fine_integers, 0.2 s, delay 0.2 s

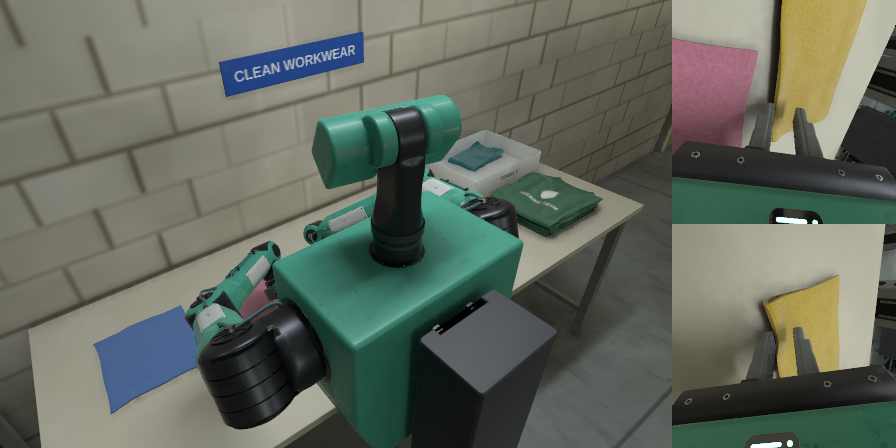R 533 -220 35, -61 2 -79, -79 4 61, 22. L 538 -39 36, -62 1 -78, -78 4 62, 22. Base. Camera -309 344 1025, 68 -45 -58, -58 -81 -5
53250,-22019,3451,18003,-18861,-6388,2159,53772,-3896,3563,17970,-18663,-6361,2249,0,0,0

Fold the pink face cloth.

53876,-22016,4504,17985,-18848,-6373,2158,54424,-3874,4515,17949,-18657,-6379,2249,0,5,0
